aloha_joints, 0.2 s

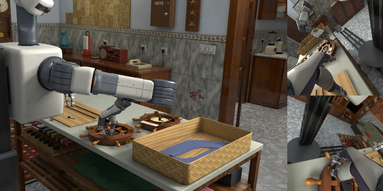R joints 79 39 -99 109 113 -63 -76, 370 -69 62, 0 1 -100, -70 72 1, 7, tips 14 35 125, 24 58 126, 6 56 124, -10 41 66, -21 39 59. L joints 103 85 -115 123 118 -59 -65, 357 281 132, 0 0 -100, 0 100 0, 96, tips 15 12 123, 24 -101 126, 6 -106 126, -10 -40 66, -22 -39 60. Torso joints 705. Base. Camera -483 -1149 599, 69 68 -25, 71 -70 3
[1.798, 1.492, -2.009, 2.148, 2.057, -1.036, -1.128, 1.00, 0.015, 0.012, 0.123, 0.024, -0.101, 0.126, 0.006, -0.106, 0.126, -0.010, -0.040, 0.066, -0.022, -0.039, 0.060, 1.372, 0.688, -1.728, 1.900, 1.973, -1.105, -1.319, 0.07, 0.014, 0.035, 0.125, 0.024, 0.058, 0.126, 0.006, 0.056, 0.124, -0.010, 0.041, 0.066, -0.021, 0.039, 0.059, 0.705, 0.000, 0.000, 0.000]

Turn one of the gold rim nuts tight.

[1.796, 1.491, -2.011, 2.148, 2.056, -1.034, -1.130, 1.00, 0.015, 0.012, 0.123, 0.024, -0.105, 0.124, 0.006, -0.106, 0.126, -0.010, -0.040, 0.066, -0.021, -0.039, 0.060, 1.329, 0.722, -1.757, 1.903, 1.894, -0.990, -1.190, 0.10, 0.016, 0.036, 0.125, 0.024, 0.058, 0.126, 0.006, 0.064, 0.129, -0.010, 0.041, 0.066, -0.021, 0.039, 0.060, 0.704, 0.000, 0.000, 0.000]
